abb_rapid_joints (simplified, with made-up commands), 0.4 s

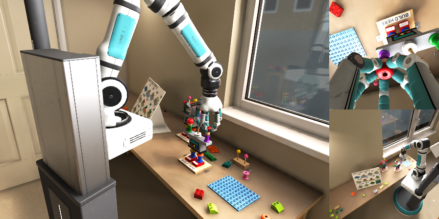R joints 29 11 129 1 37 -33, 415 -194 215, 4 -1 -100, 100 4 4, 23, tips 0 -18 145, 19 -6 146, 12 16 146, -12 16 146, -18 -6 146. Torso joints 686. Base. Camera -359 -613 619, 71 61 -35, 66 -75 1
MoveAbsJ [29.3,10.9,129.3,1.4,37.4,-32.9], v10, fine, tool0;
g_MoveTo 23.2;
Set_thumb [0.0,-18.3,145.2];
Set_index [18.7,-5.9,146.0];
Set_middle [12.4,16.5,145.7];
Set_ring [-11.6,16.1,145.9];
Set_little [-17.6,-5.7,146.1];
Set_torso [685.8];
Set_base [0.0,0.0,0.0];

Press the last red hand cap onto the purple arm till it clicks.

MoveAbsJ [29.2,12.2,129.5,1.4,35.9,-32.9], v20, fine, tool0;
g_MoveTo 8.3;
Set_thumb [0.0,4.8,129.8];
Set_index [-14.4,5.7,120.0];
Set_middle [-9.2,-9.9,121.7];
Set_ring [10.2,-10.0,119.9];
Set_little [15.3,4.3,121.1];
Set_base [0.0,-0.1,0.0];
